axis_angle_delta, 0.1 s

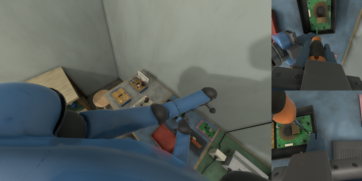R 447 -290 845, 62 -25 -74, -38 -92 -1, 2. L 478 -282 971, 0 0 -100, 78 -63 0, 33. Base. Camera 98 21 1622, 54 17 -83, 30 -95 0

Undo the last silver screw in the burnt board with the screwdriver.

right position: 0.0 0.0 0.0; rotation: 0.75 0.66 -0.11 0.1; gripper: 0.0
left position: -0.1 0.1 0.1; rotation: 0.00 0.00 -1.00 28.0; gripper: 2.3
base: 0.0 0.0 0.0
